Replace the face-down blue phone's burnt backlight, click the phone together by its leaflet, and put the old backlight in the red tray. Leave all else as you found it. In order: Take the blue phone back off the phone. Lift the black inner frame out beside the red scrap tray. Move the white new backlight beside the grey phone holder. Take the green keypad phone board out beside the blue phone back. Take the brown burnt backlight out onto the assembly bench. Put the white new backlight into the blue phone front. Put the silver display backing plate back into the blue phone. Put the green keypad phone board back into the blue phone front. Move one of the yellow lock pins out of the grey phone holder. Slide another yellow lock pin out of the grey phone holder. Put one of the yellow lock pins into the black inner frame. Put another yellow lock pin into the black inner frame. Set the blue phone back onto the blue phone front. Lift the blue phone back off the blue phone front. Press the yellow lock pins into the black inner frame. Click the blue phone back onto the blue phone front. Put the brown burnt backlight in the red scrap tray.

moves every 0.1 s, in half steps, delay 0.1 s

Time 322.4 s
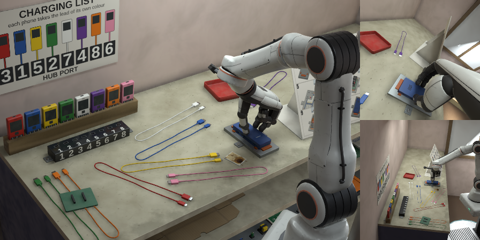C534 R585769643501600502581498558031t520542675i532592676m509597677r485560584l469558576e602649543

R502546496t502511498i500497500m500494499r500501497l500501498
R502552496
R502552496t503512498m500493499r499501498l500501498
R500552496
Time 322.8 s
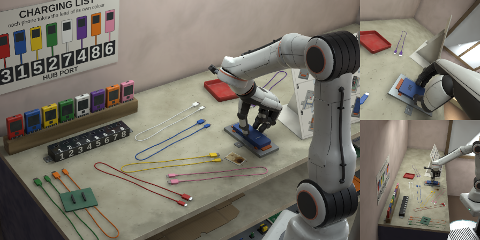C534 R585770643500600502582498558031t520542675i532592676m509597677r486561581l469559574e602649544

hold
hold
hold
hold
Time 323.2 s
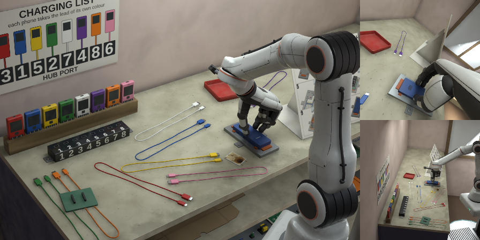C534 R585770643500600502582498558031t520542675i532592676m509597677r485561580l468559573e602649544

hold
hold
R502542496
R502532496
R500522496
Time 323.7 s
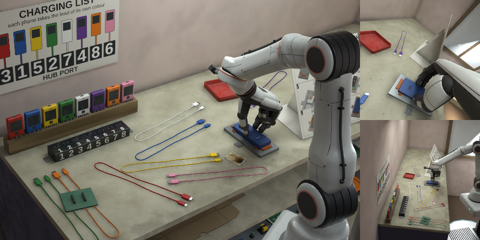C534 R585770643500600502582498558031t520542675i532592677m509597677r485561580l468559573e602649544

R500514496
R500506498
R502500498
hold
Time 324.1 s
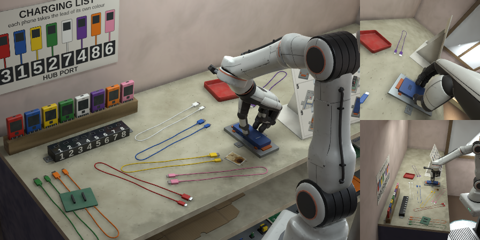C534 R585769643501600501581498558031t521543676i533592677m509597677r485561580l468559573e602649543

R500500498
hold
hold
Rr500500499
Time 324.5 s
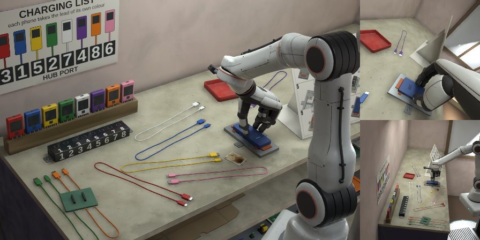C534 R585769643501600501581498558031t521543676i533593677m509597678r485561580l468559573e602649543

Rt501505498i500500499m500497498r500499502l501499502
Rt500493500i501508500m500504499r501497508l501499505
Rt500485501i501513501m500509500r500499508l502496508
Rt500483501m500509501r500499505l501497508
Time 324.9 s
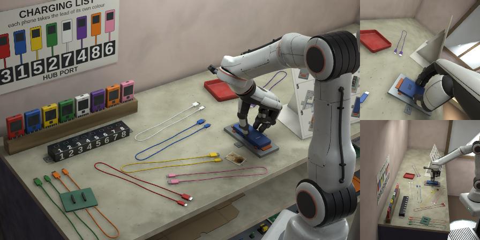C534 R585769643501600501581498558032t521543675i533595677m509597677r486559583l469558575e602649543

Rr500500503
Rt500496500r500500503
Rr500500503l501500502
hold
